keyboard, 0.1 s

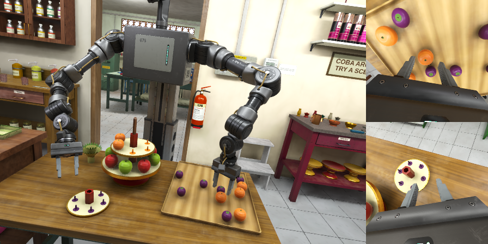R -388 481 721, 33 74 -58, -87 0 -49, 47. L 234 505 779, 0 100 0, -76 0 66, 59. Base. Camera 578, 4 29 96, 99 -13 0

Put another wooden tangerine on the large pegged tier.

L> f1
